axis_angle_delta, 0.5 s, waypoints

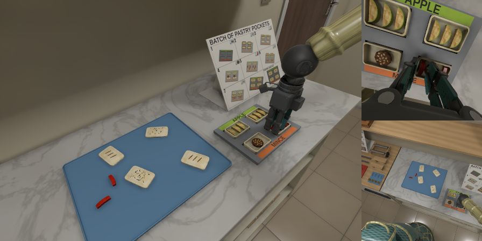R 558 -360 43, 1 1 -100, 3 -100 0, 27. Base. Camera 333 174 499, 64 -41 -65, -57 -82 -6

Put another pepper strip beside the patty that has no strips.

position: 1.2 5.2 3.0; rotation: -0.36 0.93 -0.04 0.3
base: 0.0 0.0 0.0
